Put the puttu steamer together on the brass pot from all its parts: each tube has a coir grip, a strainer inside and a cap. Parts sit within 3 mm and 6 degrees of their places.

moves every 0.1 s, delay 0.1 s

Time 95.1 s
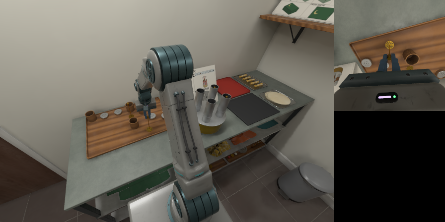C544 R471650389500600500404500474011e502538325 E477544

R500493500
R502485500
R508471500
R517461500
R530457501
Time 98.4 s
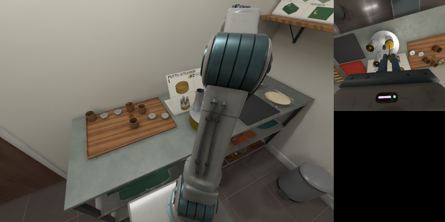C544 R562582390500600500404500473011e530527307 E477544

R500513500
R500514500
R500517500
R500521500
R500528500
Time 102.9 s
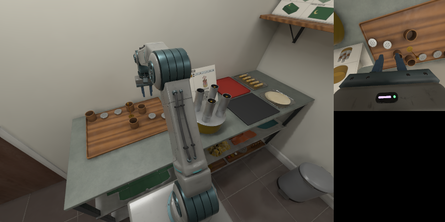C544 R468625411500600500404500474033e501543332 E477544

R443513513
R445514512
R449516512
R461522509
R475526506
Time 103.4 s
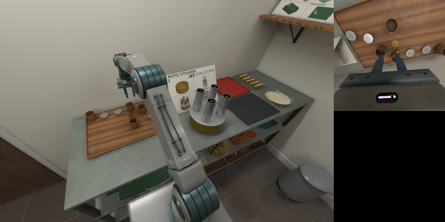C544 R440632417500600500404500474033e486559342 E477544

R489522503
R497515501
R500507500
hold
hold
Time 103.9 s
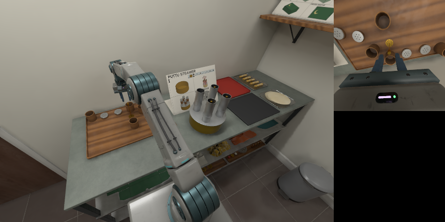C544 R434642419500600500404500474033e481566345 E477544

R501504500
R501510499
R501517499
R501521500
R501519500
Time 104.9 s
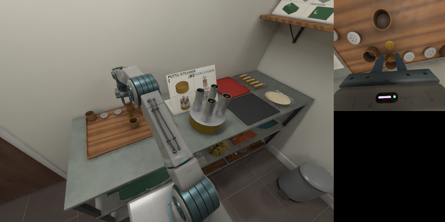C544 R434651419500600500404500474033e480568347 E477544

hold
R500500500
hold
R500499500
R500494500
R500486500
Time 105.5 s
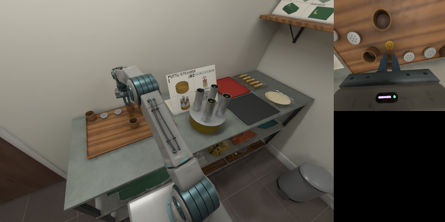C544 R434651418500600500404500474011e480568347 E477544

R501471500
R502460500
R510451500
R520451499
R534458499
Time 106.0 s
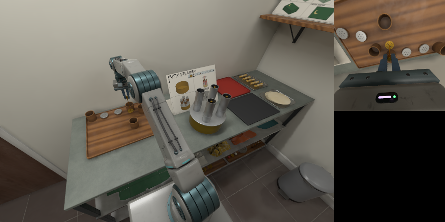C544 R436634419499600501404500474011e482563344 E477544

R545467498
R552473498
R554474497
R553475497
R553475498
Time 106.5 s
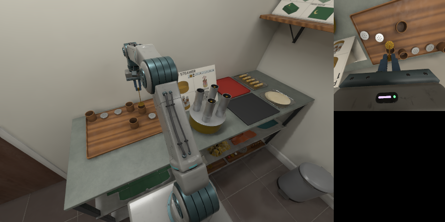C544 R459618418499600501404499474011e495550338 E477544

R553475498
R553475498499500500500
R553475498
R553475498
R553475498
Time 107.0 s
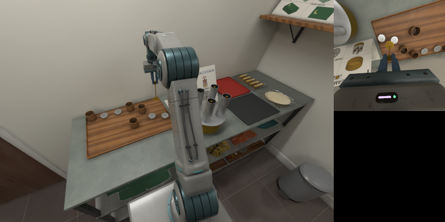C544 R486605417499600500404499473011e508541332 E477544

R552475498
R552475498
R553475498
R553475498
R553475498
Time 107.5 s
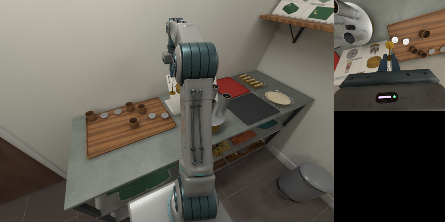C544 R512593416499600500404499473011e518537327 E477544

R552475498
R553476498
R552478498
R551481499
R546489499
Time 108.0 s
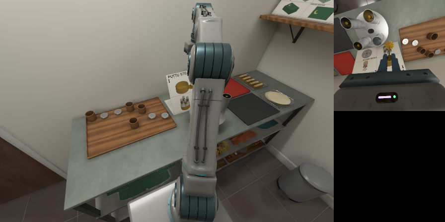C544 R538581415499600500404499473011e527537328 E477544

R539498499
R523505499
R509507499
hold
hold
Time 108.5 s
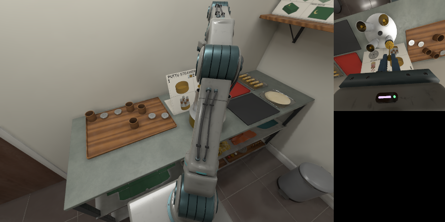C544 R552581414499600500404499473011e533539329 E477544

hold
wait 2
R501505500
R501510500
R501514500
R500515500
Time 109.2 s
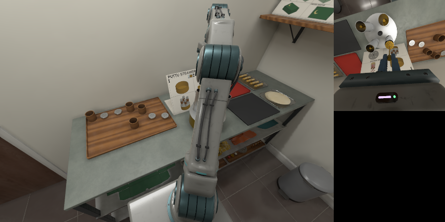C544 R552583414499600500404499473011e532538329 E477544

R500517500
R500520500
R500527499
R500534499
R500539499
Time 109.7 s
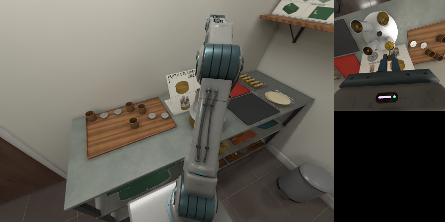C544 R552595414499600500404499473011e532537328 E477544

R500540500
R500540500
R500538499
R500533499
R500527499
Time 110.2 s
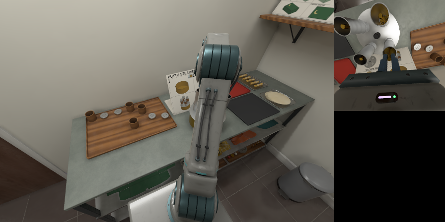C544 R552613414499600500404499473011e532538329 E477544

R500518500
R500511500
R500505500
hold
hold
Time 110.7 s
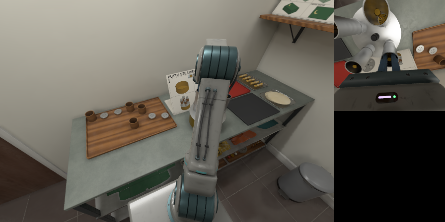C544 R552622414499600500404499473011e532540331 E477544

R500500500500500500510
R500500500500500500505
hold
hold
R500499500
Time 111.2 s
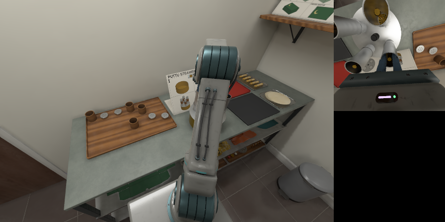C544 R552622414499600500404500473016e532540331 E477544

R500494500
R500485500
R498471500
R492463501
R475473504
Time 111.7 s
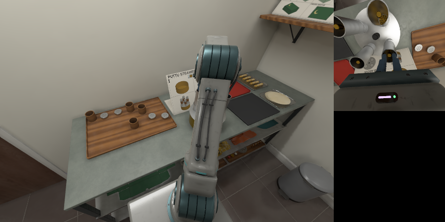C544 R551614414499600500404500473016e532539329 E477544

R458491508500500500504
R447510510
R445520510500500500514
R446525509
R447525509500500500514
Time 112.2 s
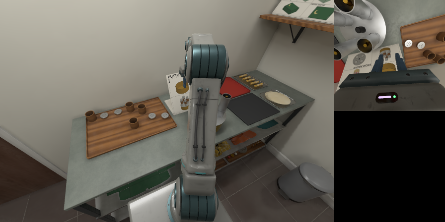C544 R529614418499600500404500474034e525539330 E477544

R447526509
R447525509500500500515
R447526509
R447525509500499501514
R447525510
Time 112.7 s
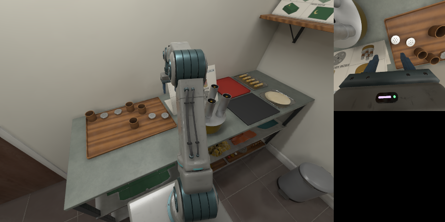C544 R503627422500600500404500474076e515544337 E477544

R447525510500500500505
R447526510
R447526509501500500500
R447525509
R447525509
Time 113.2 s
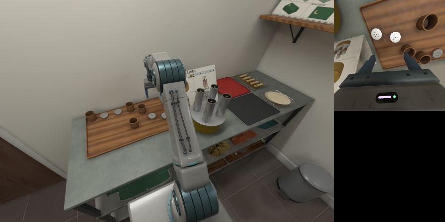C544 R476640427500600500404500473082e502554345 E477544

R449527509
R454529508
R466530506
R478530504
R490523502
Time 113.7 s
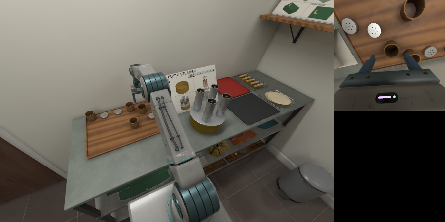C544 R454656431500600500404500473082e488572353 E477544

R497515501
R501507500
hold
hold
R500499500
hold
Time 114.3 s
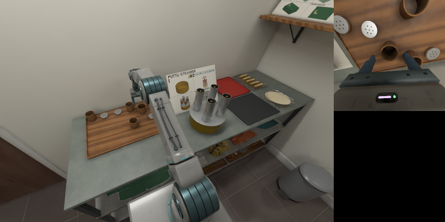C544 R453660431499600500404499473082e488574354 E477544

hold
R500505500
R500512500
R500522500
R500526500
R500524500
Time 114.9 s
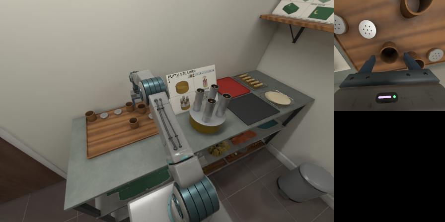C544 R453667431499600500404499473082e487577355 E477544

R500515501
R500507500
R500502500
hold
R500500500500500500460
R500500500500500500460
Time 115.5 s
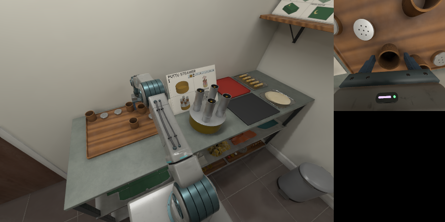C544 R453671431499600500404499473082e487579356 E477544

R500500500500500500460
R500500500500500500460
R500499500500500500490
R501493500500500500490
R502485500500500500490
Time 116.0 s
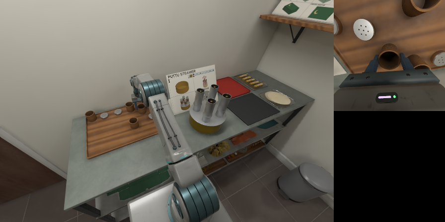C544 R453671431499600500404499473059e487579356 E477544

R508471498
R516462496
R530457493
R541461490
R547464489
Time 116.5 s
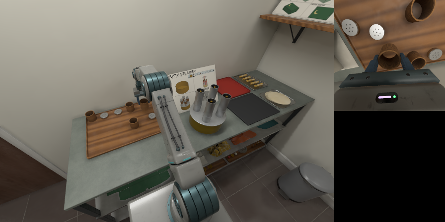C544 R464653429499600501404499473059e494565350 E477544

R549465489
R549465489
R549465488
R549465488
R549466488
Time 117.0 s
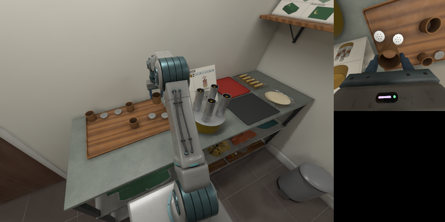C544 R488636423499600501404499473059e507549341 E477544

R549466489
R549465489
R549465489
R549465489
R549466489
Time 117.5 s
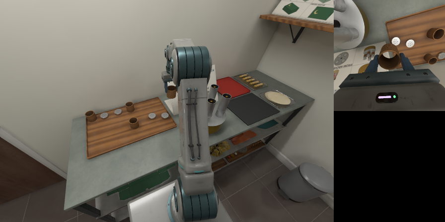C544 R510620418499600501404499473059e516541333 E477544

R549466489
R549467489
R551469488
R553474488
R555480487
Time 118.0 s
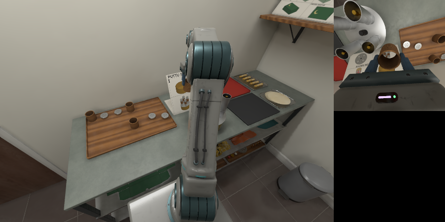C544 R535604412499600501404500473059e525535325 E477544

R557485487
R558487487
R558488487
R558488487
R557489487
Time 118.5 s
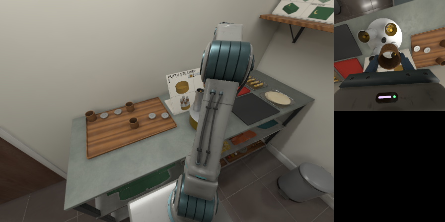C544 R564596406499600501404499473059e534534322 E477544

R555491488
R545501490
R534511493
R519515496
R507512498
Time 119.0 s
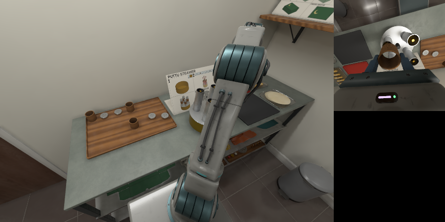C544 R587597401499600501404499473059e543537323 E477544

R500507499
hold
hold
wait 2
R500505500
R500510500
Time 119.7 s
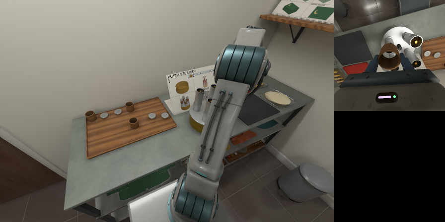C544 R587599401500600501404500473059e543537323 E477544

R500517500
R500520500
R500519500
R500514500
R500510500
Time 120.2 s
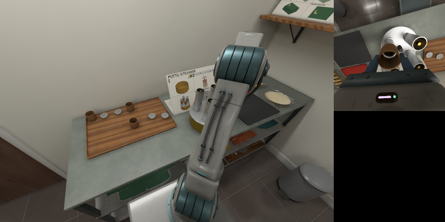C544 R587607401499600501404500473059e544537324 E477544

R500508500
R500505500
hold
hold
R500504500
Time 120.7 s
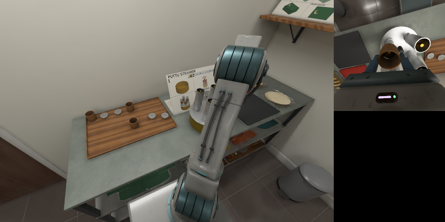C544 R587611401499600501404500473059e544538324 E477544

R500511500
R500522500
R500530500
R500536500e507505506
R500538500
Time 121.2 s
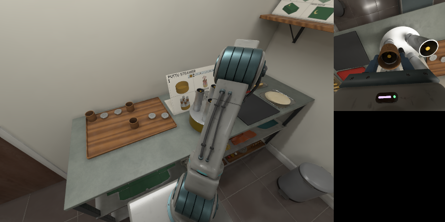C544 R587620401499600501404500473059e544539326 E477544

R500534499
R500527500
R500518500
R500511500500500500517
R500504500
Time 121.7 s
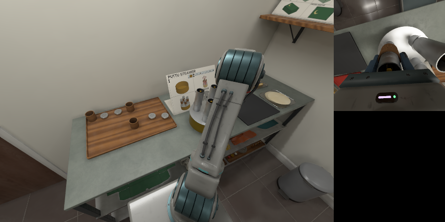C544 R587634401499600501404500473061e547542329 E477544

hold
hold
R500499500
R500493500
R500485500
R500470500
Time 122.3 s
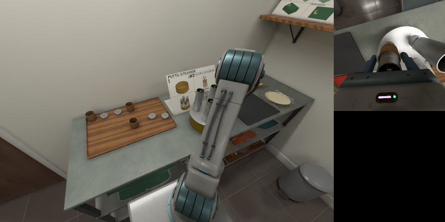C544 R587633401499600501404500473076e547542329 E477544

R499456500
R496446500
R490445499
R473461499
R455480498
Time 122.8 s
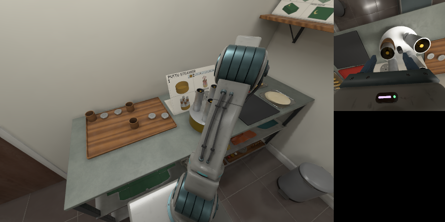C544 R585610401500600501404500473076e544537324 E477544

R442497498
R439504498
R439508498
R439509498500500501503
R439509498
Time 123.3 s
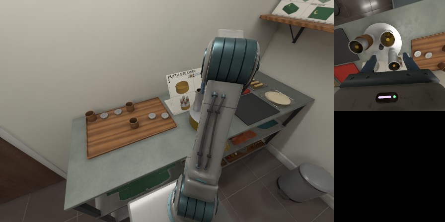C544 R553610400500600501404500473079e531531316 E477544

R440511498
R441515498
R442519498
R443521498
R444523498
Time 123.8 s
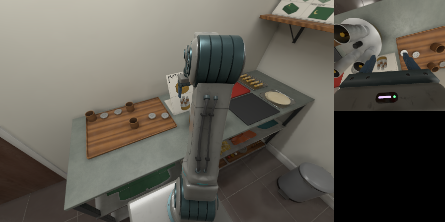C544 R526617399499600501404499473079e524530314 E477544

R444524498
R443524498500500500503
R443523498
R444523498
R444523498
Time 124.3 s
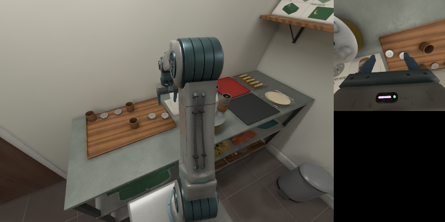C544 R498629398500600500404500473082e516532318 E477544

R444523499
R443523499
R443523498
R443523498
R444524498
